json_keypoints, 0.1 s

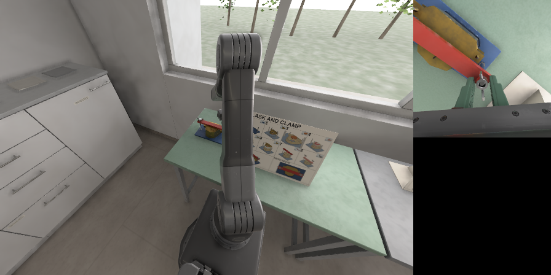R 553 200 970, 0 0 -100, 68 -73 0, 25. Base. Camera -96 35 1564, 62 29 -73, 42 -91 0
{"arm": {"points": [553.6, 200.1, 1089.9, 538.1, 216.2, 969.9, 568.8, 183.5, 970.0]}, "base": [0.0, 0.0, 0.000]}

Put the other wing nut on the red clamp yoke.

{"arm": {"points": [553.7, 200.4, 1089.9, 533.4, 222.3, 969.8, 574.5, 178.4, 969.9]}, "base": [-0.1, -0.1, 0.000]}
